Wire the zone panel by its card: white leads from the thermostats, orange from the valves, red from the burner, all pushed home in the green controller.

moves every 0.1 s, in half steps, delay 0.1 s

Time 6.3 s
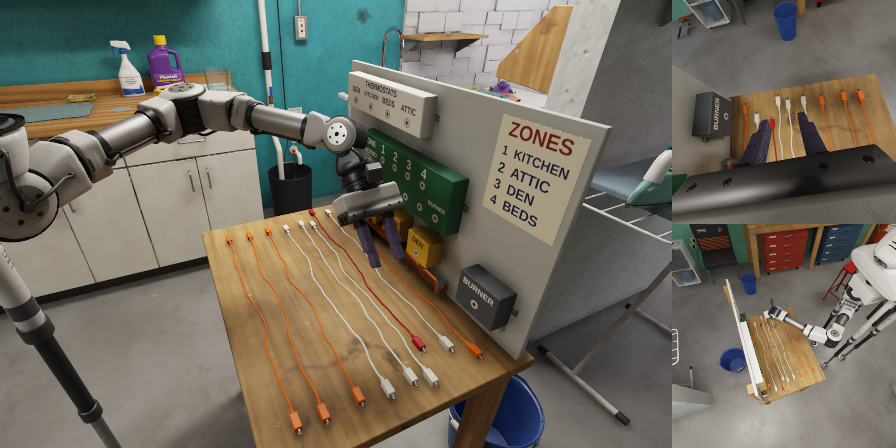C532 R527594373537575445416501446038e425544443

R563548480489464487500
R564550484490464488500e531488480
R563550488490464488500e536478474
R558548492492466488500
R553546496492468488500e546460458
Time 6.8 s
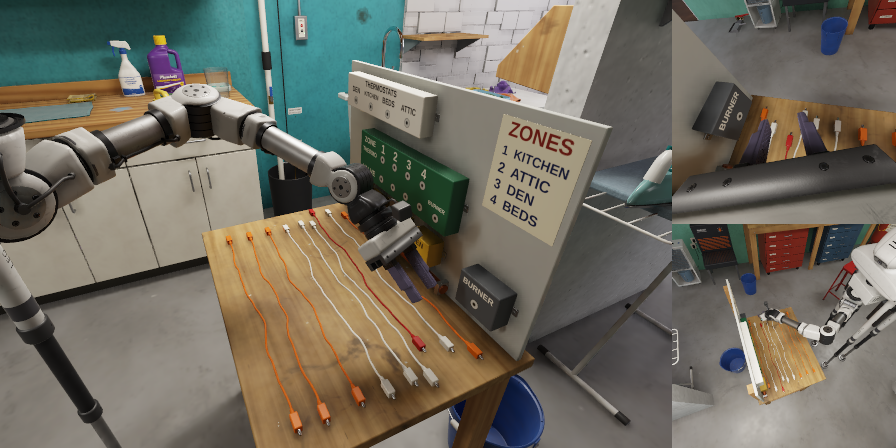C532 R543607369559566454437502422038e433541437

R548540500492472488500e541478464
R539538498493476490500e524536488
R534538500494478494500e509596508
R540544508494478494500
R552560513496480493500
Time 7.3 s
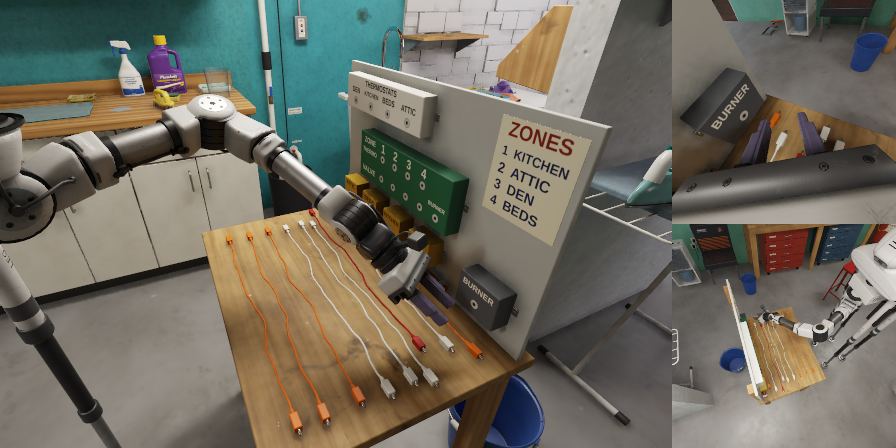C532 R554618369573558464455500410038e439554434

R552566513496486495500
R542558512
R526536511
R512514505
R503504501
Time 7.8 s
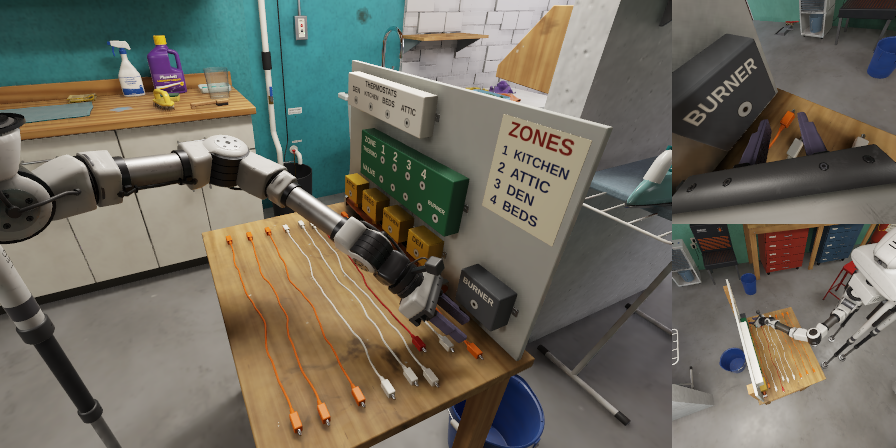C532 R563630371576556467461499408038e443567429

hold
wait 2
R505504496499500498500
R512510492499500496500
R523520486498500492500
R528526483496500489500
